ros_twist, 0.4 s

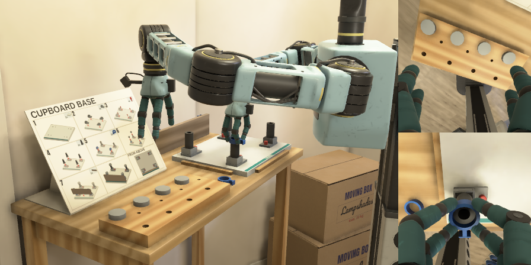R 369 -260 78, 5 -1 -100, -34 -94 0, 17, tips 20 -16 130, 19 17 130, -19 16 130, -19 -16 131. L 514 122 207, 0 0 -100, 0 -100 0, 112, tips 19 66 131, 19 -66 131, -19 -66 131, -19 66 131. Base. Camera 147 1212 512, 22 -94 -27, -97 -23 0

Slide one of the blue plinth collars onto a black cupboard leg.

right_twist: {linear: {x: 0.000, y: 0.000, z: -0.002}, angular: {x: 0.02, y: 0.03, z: 0.00}}
right_gripper: {position: 0.001}
right_thumb: {thumb_x: 0.000, thumb_y: 0.000, thumb_z: 0.000}
right_index: {index_x: 0.003, index_y: 0.000, index_z: 0.000}
right_middle: {middle_x: 0.003, middle_y: 0.001, middle_z: 0.000}
right_ring: {ring_x: 0.000, ring_y: 0.000, ring_z: 0.000}
left_twist: {linear: {x: 0.000, y: 0.000, z: 0.000}, angular: {x: 0.00, y: 0.00, z: 0.00}}
left_gripper: {position: 0.112}
left_thumb: {thumb_x: 0.000, thumb_y: 0.000, thumb_z: 0.000}
left_index: {index_x: 0.000, index_y: 0.000, index_z: 0.000}
left_middle: {middle_x: 0.000, middle_y: 0.000, middle_z: 0.000}
left_ring: {ring_x: 0.000, ring_y: 0.000, ring_z: 0.000}
cmd_vel: {linear: {x: 0.000, y: 0.000}, angular: {z: 0.000}}
